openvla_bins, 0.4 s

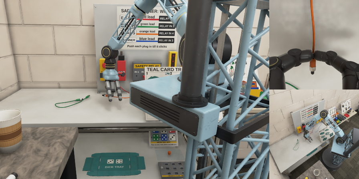R -158 41 1256, -2 98 20, 38 19 -91, 0, tips 0 -14 158, 30 116 164, 0 9 160, -30 116 164. Camera 474, 1 -95 -30

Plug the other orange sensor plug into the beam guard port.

128 119 125 128 128 128 0 128 130 127 128 125 130 128 126 127 128 126 129
